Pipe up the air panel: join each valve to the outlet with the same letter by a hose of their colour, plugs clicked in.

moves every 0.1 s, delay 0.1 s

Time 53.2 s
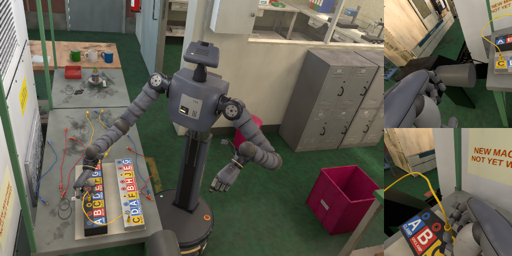C534 R421786508546575452429498429002t518534606i518558608m506545562r490544555l477543550e435763626 L562745505478597498557515581036t515488611i515418612m506457574r490460566l479461560e637745565

L549523505500500500500
L546530504
L544535504501500499500
L543537504502500498500
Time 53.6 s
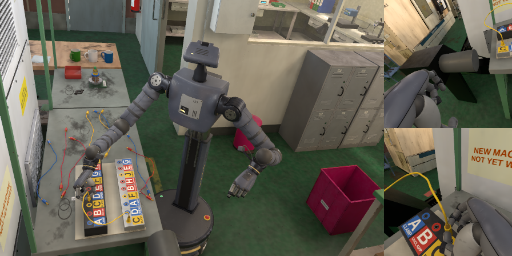C534 R421786508546574452429498430002t518534606i518558608m506545562r490544555l477543550e435763626 L583755508477597497557516581036t515488611i515418612m506457574r490460566l479461560e644752584

L541536504502500498500
L534530504
L525522503501500499500
L513511502
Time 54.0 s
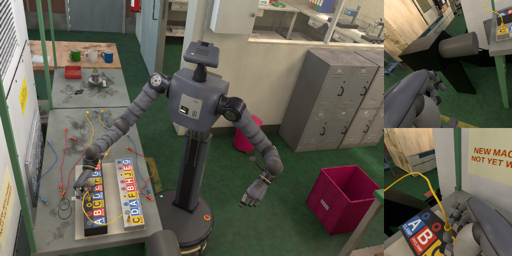C534 R421786508546575452429498430002t518534606i518558608m506545562r490544555l477543550e435763626 L599769511478598499557513581036t515488611i515418612m506457574r490460566l479461560e643758598

hold
hold
L499500500
R500501500499500500500
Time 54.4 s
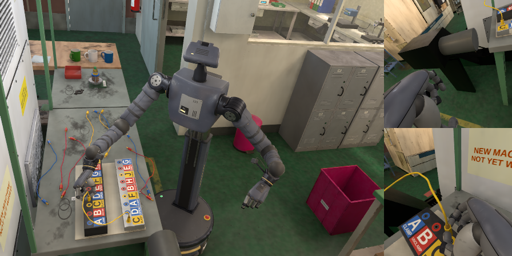C534 R421786508546575452429498430002t518534606i518558608m506545562r490544555l477543550e435763626 L601771511479598500557512581036t515488611i515418612m506457574r490460566l479461560e643758600

R500505501495500501500
R500510501492500502500
R500511501
R500509501
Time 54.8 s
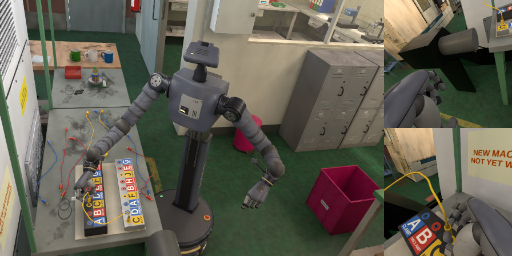C534 R421789508545571446429492430002t518534606i518558608m506545562r490544555l477543550e436765628 L601771511479598500557512581036t515488611i515418612m506457574r490460566l479461560e643758600

R501508500
R501508500
R499508500
R499511501t501513493i503487492r500500501l501499500e498500501
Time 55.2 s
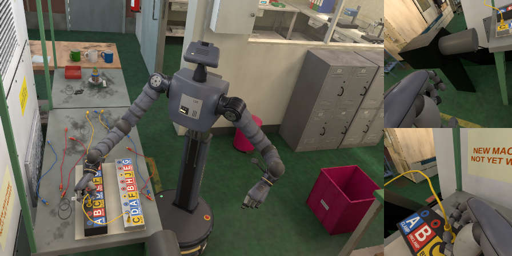C534 R421792508545571446429491430002t518534606i518558608m506545562r490544555l477543550e437766629 L601771511479598500557513581036t515488611i515418612m506457574r490460566l479461560e643758600

Rt501516491i503485490
R499506500t501518489i504483489 L499500499
Rt501521488i504481487
Rt501523486i504479485
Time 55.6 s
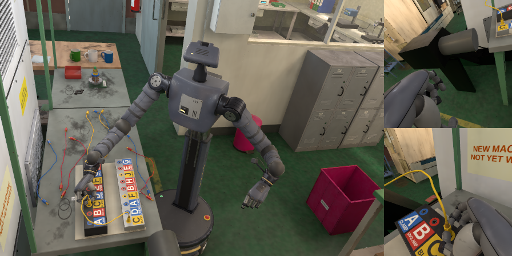C534 R421793508545571446429491430002t519534606i519558608m506545562r490543556l478542551e436766629 L601771511479598500557513581036t515488611i515418612m506457574r490460566l479461560e643758600

Rt501524484i505478484
hold
hold
hold
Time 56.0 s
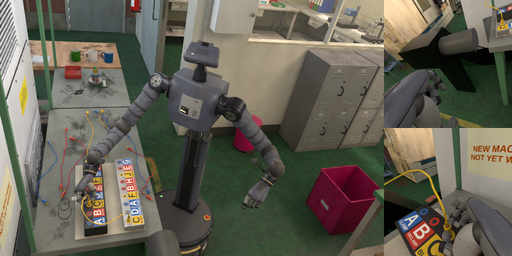C534 R421793508545571446429491430002t519535606i519558608m506545562r490543556l478542551e436766629 L601771511479598500557513581036t515488611i515418612m506457574r490460566l479461560e643758600

hold
R500504500502500500500
R500508500506501504500
R500512500510501507500
R500518501509500505500
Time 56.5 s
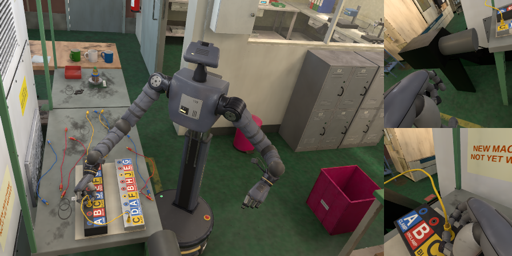C534 R421794508541575449429491430002t520535606i518558608m506545562r490543556l478542551e437765627 L601771511479598500557513581036t515488611i515418612m506457574r490460566l479461560e643758600

R499522501506500502500
R499518501
hold
hold
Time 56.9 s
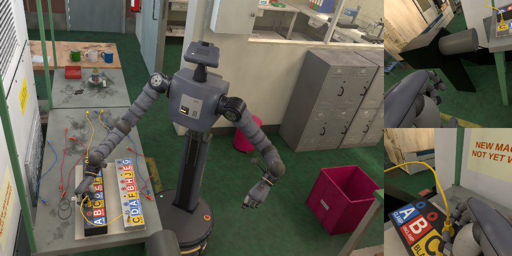C534 R420797508538580453429493430002t520535606i519558608m506545562r490543556l478542551e437765626 L601771511479598500557513581036t515488611i515418612m506457574r490460566l479461560e643758600

hold
R500506501500500500500t500513493i502488493
R501502500499500500500t500501500i500499500
R501501500499500500500t500498500i500501500
R501500500500500501500t500497500i500503500
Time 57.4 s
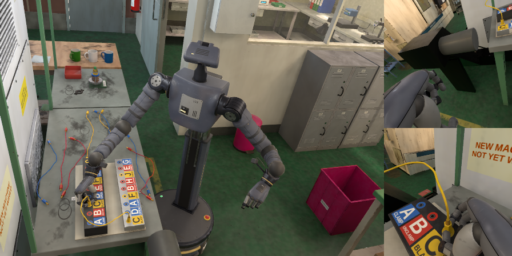C534 R420797508538579452429492430002t520534606i518558608m506545562r490543556l478542551e437766627 L601771511479598500557512581036t515488611i515418612m506457574r490460566l479461560e643758600

R501497499505500504500t500496500i500503500
R501493499511500507500
R500490499513501508500t500499500i500502500m500500501
R500490500514501508500t499500500m500499505r500500503l500499501
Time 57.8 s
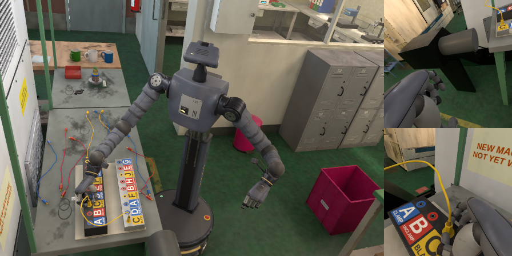C534 R421795508532586461430494429008t520530606i518562608m506545562r490543556l478542551e437763623 L601771511479598500557512581036t515488611i515418612m506457574r490460566l479461560e643758600

R500491500514501509500t498500500m500498507r500498506l501498505
R500491500514501509500m500498507r500497507l501499504
R500491499514501509500m500500506r500499504l501499506
R500491499512500508500t499500500m500500505r500500502
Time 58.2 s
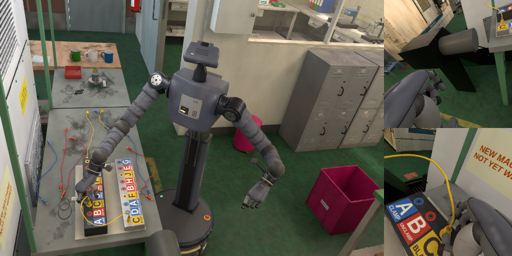C534 R420792509520595476429498430007t519531606i518563608m506543569r490541561l479540554e436759618 L601771511479598500557512581036t515488611i515418612m506457574r490460566l479461560e643758600

R500495500508500505500r500500502l500499504
Rl500500502
Rr500500502
Rr500499501
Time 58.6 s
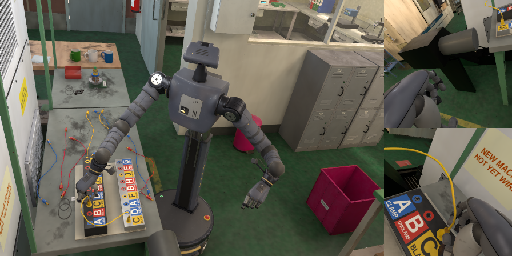C534 R420790509512599488429500430007t518531606i518563608m506543574r490541565l479539559e437756612 L601771511479598500557512581036t515488611i515418612m506457574r490460566l479461560e643758600

Rt500504500i500496500r500499501
Ri500495500
Rt500504500i500495500
Ri501495500
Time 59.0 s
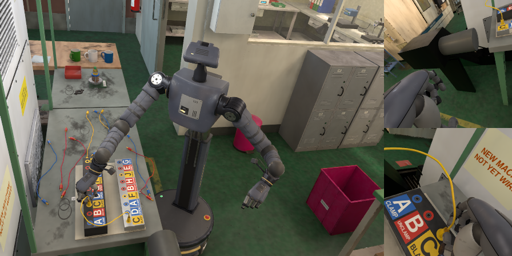C534 R420790509512599488429500430003t518534606i518560608m506543574r490540566l479539560e437756612 L601771511479598500557512581036t515488611i515418612m506457574r490460566l479461560e643758600

Rt500502500i501495500
Rt500502500i501495499
Rt500502500i500500499
Rt500502498i500495497
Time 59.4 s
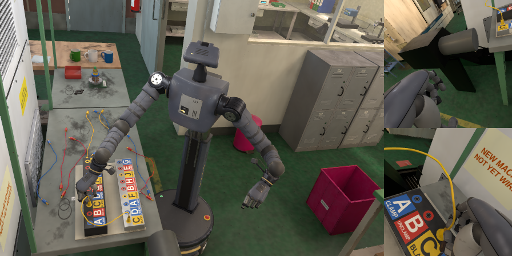C534 R420790509512599488429500430000t518536606i519555609m506543574r490540566l479539560e437756612 L601771511479598500557512581036t515488611i515418612m506457574r490460566l479461560e643758600

Rt501512492i502486491m500500497r500500498l500500498
Rt503520486i505479485r500500497l501500497
Rt503523484i505477482m500500497r500500497
R501500500t502520487i504480485m500500497r500500497l501501497
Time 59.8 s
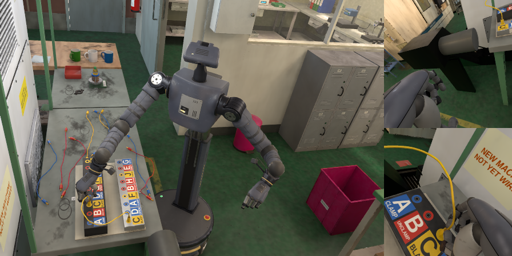C534 R420790509512599488429500430000t518536606i519555608m506543572r490540564l479539558e437756612 L601771511479598500557512581036t515488611i515418612m506457574r490460566l479461560e643758600

Rt502516490i503483489m500500497r500500497
R501502500t502514492i503485491m500500497r500500497l500500498
R501503500t502517490i503483489m500500497r500500497l500500498
R500507501501500499500t502519488i504481486m500500497l500500498
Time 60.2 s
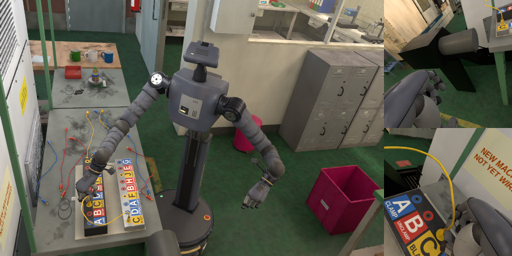C534 R420790509512598487429500430000t518536606i519555609m506543568r490540560l479540554e437756612 L601771511479598500557512581036t515488611i515418612m506457574r490460566l479461560e643758600

R500512501502500499500t503521486i505479484m500500497r500501497l500501498
R499516502t503523484i505477482m500500497l500501498
R499520502503500499500t504524483i506476481m500501498
Rr499501499l500501499
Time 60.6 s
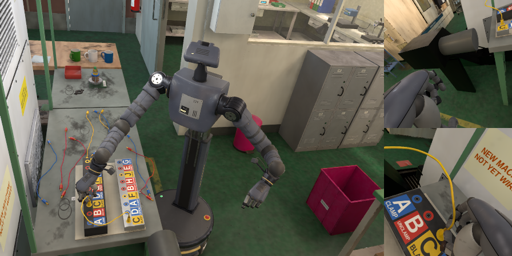C534 R420790509512598487429500430000t518536606i519555608m506543564r490541557l479541552e437755612 L601771512479598500557513581036t515488611i515418612m506457574r490460566l479461560e643758600

Ri506476482m500501499
R500520503
Rr500502499
R500518502t503524485i505477483r500501500
R501510502501500500500t502516492i503485489m500500503r500500501l500499501
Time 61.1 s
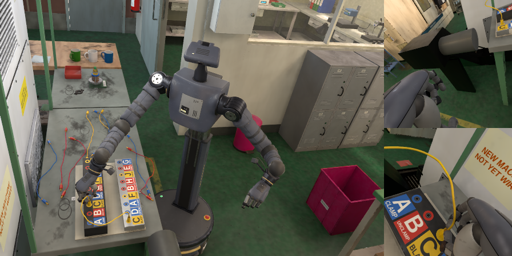C534 R419790509513598488429500429000t518536605i519555608m506545562r490542556l478542551e437755612 L602771512479598500557513581036t515488611i515418612m506457574r490460566l479461560e643758600

R502502501500500500500t500500499i500503498m500499506r500498506l500499503
R502501500500500500500t499486501i498517500m500499510l501498506
R501500500t499484502i497519500m500499508
R500497501t499487502m500500505r500500502
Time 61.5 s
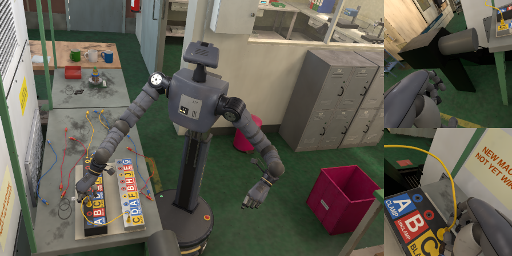C534 R420791509513598488429501429010t517529606i518565607m506543571r490541561l478540556e437756612 L601771511479598500557512581036t515488611i515418612m506457574r490460566l479461560e643758600

R498494503t499495500i499504500r500500502l500500502
R493484506r500500502
R488473511500501501500r500500502l500500502
R482464515501501502500r500500502e482489509
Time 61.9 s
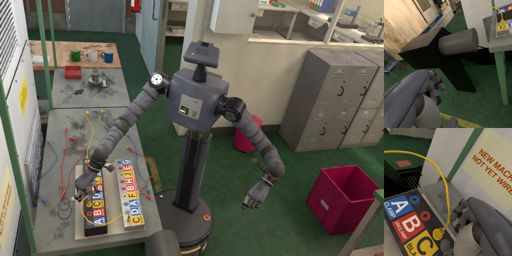C534 R418786511512599488429500430022t516521607i516573608m506544574r490540564l478539558e436755613 L601771511479598500557512581036t515488611i515418612m506457574r490460566l479461560e643758600

R478460519501500503500r500500502
R471462522502500506500
R466468523503501507500
R463472524504502508500
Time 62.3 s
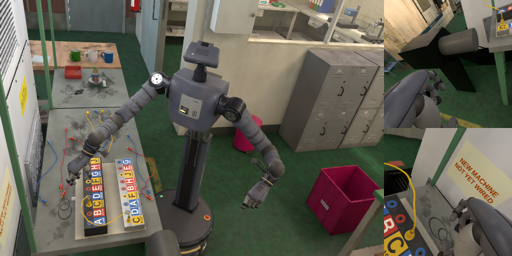C534 R406769519505599489428496430022t516521607i516573608m506544574r490540566l478539559e427750617 L601771511479598500557512581036t515488611i515418612m506457574r490460566l479461560e643758600

R463476526505502509500
R463476528505502509500
R463476529505503509500
R464476530505503508500
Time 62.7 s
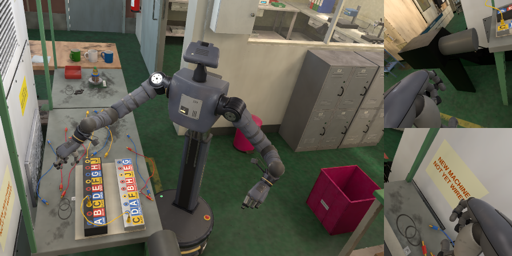C534 R387757532489599497427490433022t516521607i516573608m506544574r490540566l478539559e417743624 L601771511479598500557512581036t515488611i515418612m506457574r490460566l479461560e643758600

R466476530506502508500
R467476532507502507500
R468476533507503507500e485482517
R469476534507503507500
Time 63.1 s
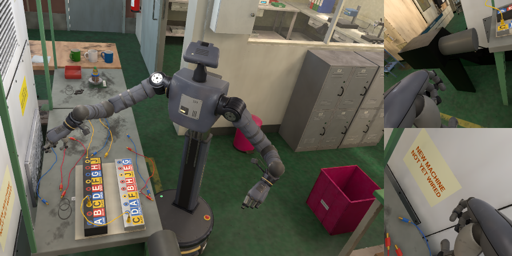C534 R372747544479598505426488434022t516521607i516573608m506544574r490540566l478539559e412739629 L601771511479598500557512581036t515488611i515418612m506457574r490460566l479461560e643758600

R471478536508503506500
R472480538508503506500
R472483540509503506500
R472488542509503506500
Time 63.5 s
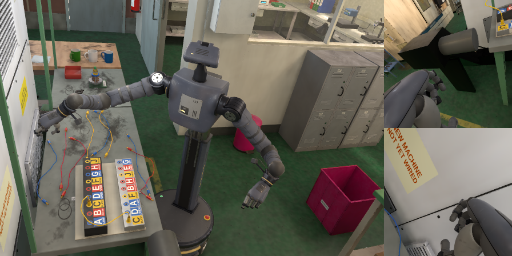C534 R358738560470594517424487436022t516521607i516573608m506544574r490540566l478539559e407732637 L601771511479598500557512581036t515488611i515418612m506457574r490460566l479461560e643758600

R474493544509503505500
R476497546509503505500
R477498546509503506500
R479499547509503508500
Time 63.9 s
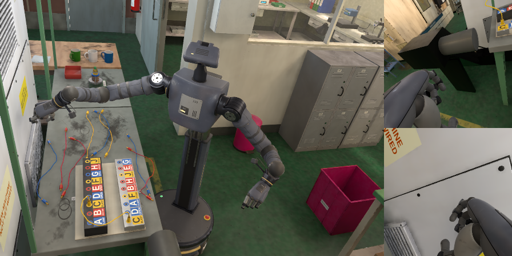C534 R344735582462587532422489438022t516521607i516573608m506544574r490540566l478539559e402727652 L601771511479598500557512581036t515488611i515418612m506457574r490460566l479461560e643758600

R481500548508504509500
R483500550506504509500e500484546
R485500550505503509500
R487501551505503510500
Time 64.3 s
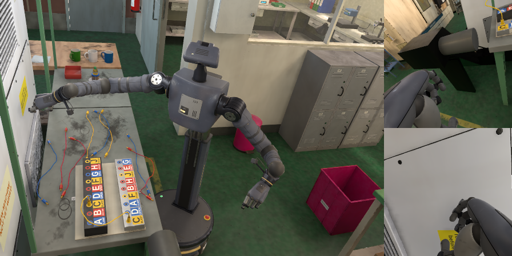C534 R335734604452577542421483441022t516521607i516573608m506544574r490540566l478539559e401721672 L601771511479598500557512581036t515488611i515418612m506457574r490460566l479461560e643758600

R489502551505504511500
R491506549505504511500
R492514545505504509500
R494528534505503503500
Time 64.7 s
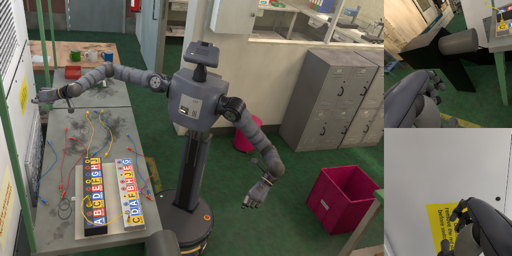C534 R330736623443566549421475444022t516521607i516573608m506544574r490540566l478539559e404706687 L601771511479598500557512581036t515488611i515418612m506457574r490460566l479461560e643758600

R496542522505502498500
R497550511506501495500
R498553504506500493500
R499553501505500492500
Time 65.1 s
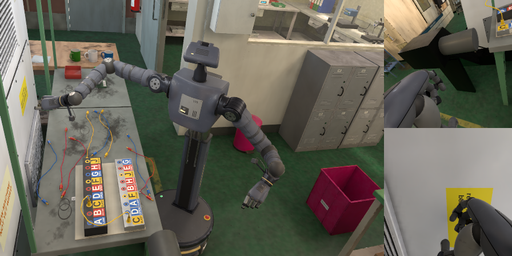C534 R328757632447563557419484443022t516521607i516573608m506544574r490540566l478539559e404705689 L601771511479598500557512581036t515488611i515418612m506457574r490460566l479461560e643758600

R500552500505500492500
R501552499505500492500
R500552499505500492500
R499552500505500492500
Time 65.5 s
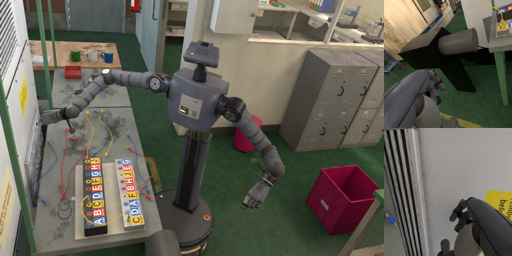C534 R328781632455564562418498443022t516521607i516573608m506544574r490540566l478539559e404721683 L601771511479598500557512581036t515488611i515418612m506457574r490460566l479461560e643758600

R500550500505500492500
R501541499504500494500e502523483
R500529499503499496500e502515488
R500514500
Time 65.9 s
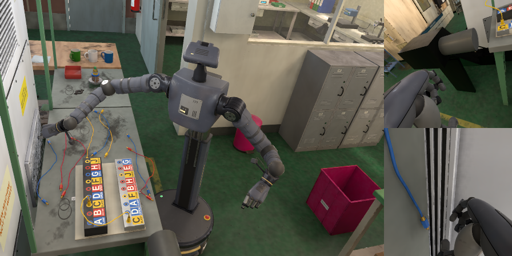C534 R328799632461564567419510443022t516521607i516573608m506544574r490540566l478539559e406733676 L601771511479598500557512581036t515488611i515418612m506457574r490460566l479461560e643758600

hold
hold
hold
R500511500500501500500t501504500i501496500
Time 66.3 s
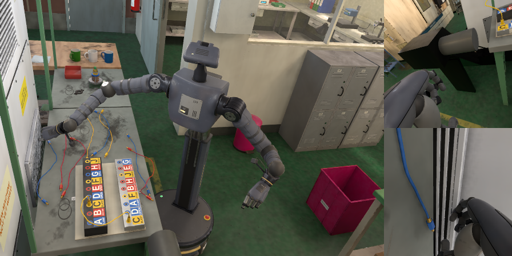C534 R328800632461564567419510443022t516521607i516573608m506544574r490540566l478539559e406733676 L601771511479598500557512581036t515488611i515418612m506457574r490460566l479461560e643758600

R500522501t501505500i501495500
R500522501i501495500
R499517501t500503500i500495500
R500513500i500495500
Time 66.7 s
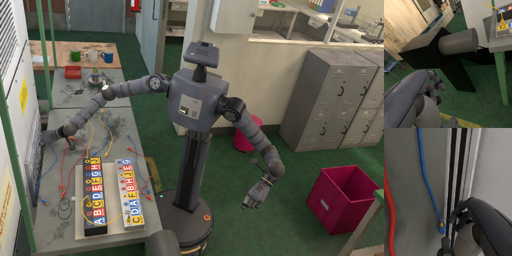C534 R328809632462564567418511443014t517526607i517567608m506544574r490540566l478539559e408739673 L601771511479598500557512581036t515488611i515418612m506457574r490460566l479461560e643758600

R500509500t500502500i500495500
R500505499t501503500i501495500
R501505500t501503500i501495501
R501505500500500499500t500504500
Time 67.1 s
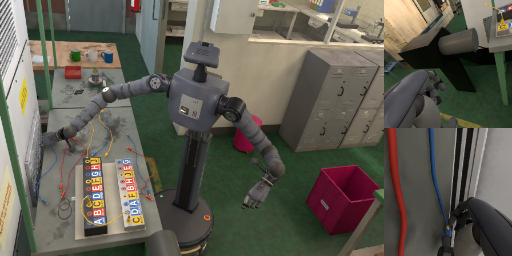C534 R328810632461563567418510443010t517529607i518563608m506543574r490540566l478539559e408740672 L601771511479598500557513581036t515488611i515418612m506457574r490460566l479461560e643758600

R502505501499500500500t500504500i501495500
R503505502497500505500i501494500
R504505503494500510500t500503499
R505504504492500512500t500499499i500499499
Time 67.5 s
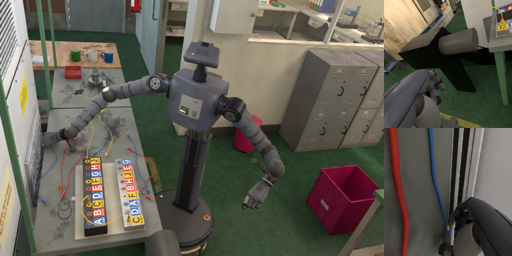C534 R328810632458564564418503443004t517532607i518559608m506543574r490540566l478539559e408740673 L601771511479598500557512581036t515488611i515418612m506457574r490460566l479461560e643758600

R505503504492500512500t501508495i502491494m500500499r500500499l501500499
R504500503495500507500t503516491i504483488m500500497r500500497l501500497
R502497501t504522487i505478484
R500497501m500500497r500500497l500500497
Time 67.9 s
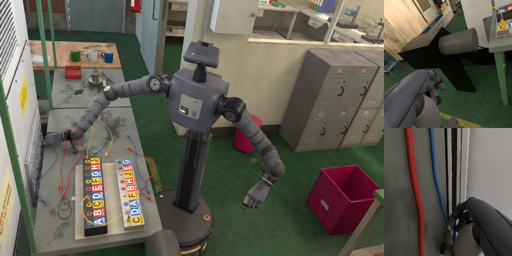C534 R329810633449564558418486444002t518534606i518558607m506544571r490540564l479539557e409740678 L601771511479598500557512581036t515488611i515418612m506457574r490460566l479461560e643758600

R500498500t502520489i504481488m500500497r500500497
R500499500t501516491i503484491m500500497l501501498
Rt500511494i502488494m500500497r500500497l501501498
Ri502489494m500500497l500501498
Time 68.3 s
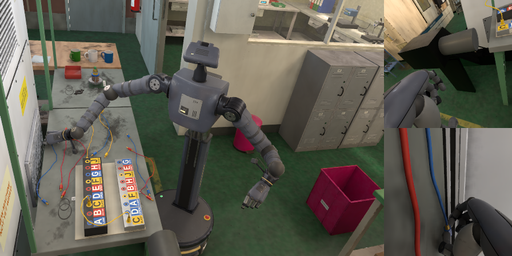C534 R329809633449564558418486444002t519534607i519557608m506544568r490540561l479540555e409739678 L601771511479598500557512581036t515488611i515418612m506457574r490460566l479461560e643758600

Rm500500497r500501497l500500498e504507501
Re510515503
R500500500i501489493m500501497r500501498l500501498e513520503
Re515522502
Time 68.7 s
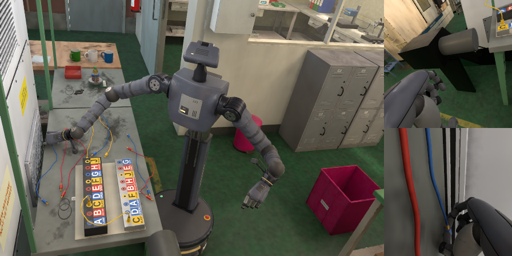C534 R329809633450564558418487444001t518534606i521557608m506544564r490541557l479541552e413745679 L601771511479598500557512581036t515488611i515418612m506457574r490460566l479461560e643758600

Re516523500
Rr499501499e517524498
R500500500500500501500e518525496
Rt502512493i499488492r500501499e519525493
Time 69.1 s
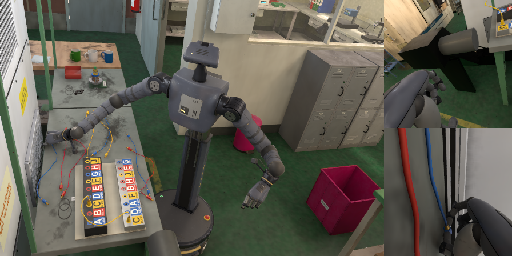C534 R329809633450564558418486444002t518534606i522557608m506545563r490542556l478542551e420755679 L601771511479598500557512581036t515488611i515418612m506457574r490460566l479461560e643758600

Rt502510494i499489493r500501499e520525490
Rt502512493i501488492e521524487
Rt501514492i501486491e521523485
Re520521482
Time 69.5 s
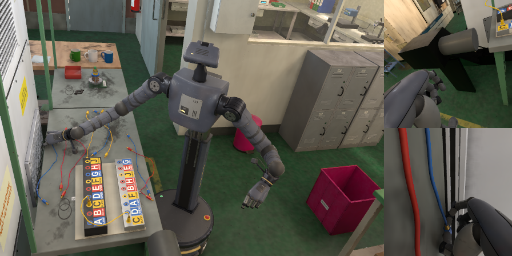C534 R329809633449564558418486444002t518534606i522557608m506545563r490543556l478542551e427763676 L601771511479598500557512581036t515488611i515418612m506457574r490460566l479461560e643758600

Rt502514492e520520479
Rt502511494i502489493m500501499e519518476
Rt501512493i502488492e518515476
Rt501511494i501489493e511509484
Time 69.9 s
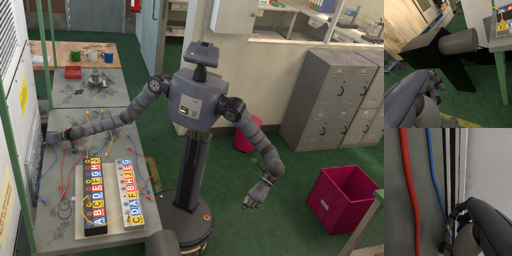C534 R329809633449564558418486444002t519534606i521557608m506545562r490543556l478542551e436772667 L601771511479598500557512581036t515488611i515418612m506457574r490460566l479461560e643758600

hold
Rm500500501
hold
hold
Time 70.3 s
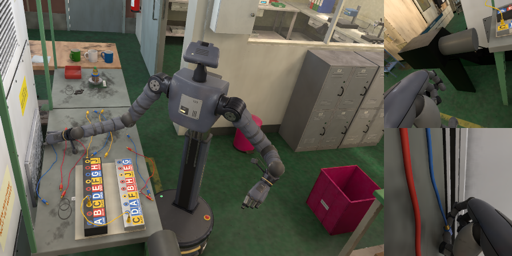C534 R329809633449564558418486444002t518534606i522557608m506546562r490543556l478542551e439774663 L601771511479598500557512581036t515488611i515418612m506457574r490460566l479461560e643758600

R507487496497499498500
R515473491493498496500
R525469484491498494500
R533472478490498493500t502513493i500487492
